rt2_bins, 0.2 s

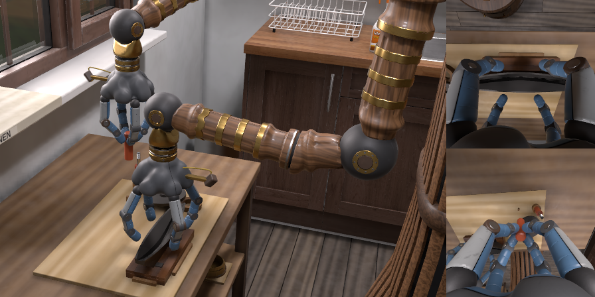R 707 27 200, 1 0 -100, -75 -66 -1, 16, tips 0 -18 178, 18 0 178, 0 18 178, -18 0 178. L 537 230 87, 1 0 -100, -71 70 -1, 105, tips 0 65 179, 60 0 179, 0 -60 179, -61 0 179. Base. Camera 132 1279 821, 23 -88 -43, -96 -27 5

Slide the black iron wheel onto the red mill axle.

0 121 94 142 128 128 114 253 128 128 128 128 128 128 128 128 128 128 128 128 135 110 154 127 128 123 78 128 136 128 135 128 128 128 121 128 121 128 128 128 128 128
